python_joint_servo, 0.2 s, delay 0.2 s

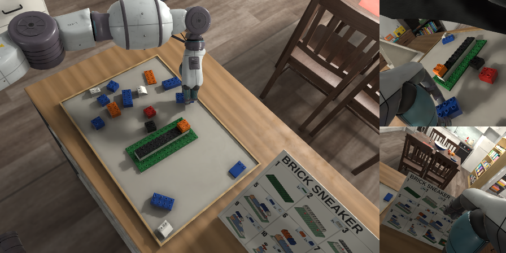R joints 121 67 -38 104 -102 105 -152, 672 -453 364, 0 0 -100, 100 0 0, 119, tips 21 -14 152, 30 130 154, 6 130 155. L joints 128 20 -94 40 133 -93 -94, 915 126 51, -2 -2 -100, 42 91 -3, 12, tips 21 -36 152, 24 -81 154, 9 -54 87. Torso joints 286. Base. Camera 505 -319 848, 37 36 -85, 82 -56 12
right.servo_j([2.112, 1.173, -0.667, 1.814, -1.781, 1.834, -2.652])
right.gripper.move(0.119)
right.move_thumb(0.021, -0.014, 0.152)
right.move_index(0.030, 0.130, 0.154)
right.move_middle(0.006, 0.130, 0.155)
left.servo_j([2.241, 0.355, -1.644, 0.705, 2.313, -1.624, -1.641])
left.gripper.move(0.012)
left.move_thumb(0.021, -0.036, 0.152)
left.move_index(0.024, -0.081, 0.154)
left.move_middle(0.009, -0.054, 0.087)
torso.move(0.286)
base.move(0.000, 0.000, 0.000)

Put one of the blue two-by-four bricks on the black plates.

right.servo_j([2.114, 1.174, -0.666, 1.813, -1.780, 1.835, -2.653])
left.servo_j([2.312, 0.553, -1.660, 1.206, 2.294, -1.292, -1.197])
left.gripper.move(0.000)
left.move_thumb(0.024, -0.058, 0.145)
left.move_index(0.027, -0.057, 0.146)
left.move_middle(0.009, -0.054, 0.081)
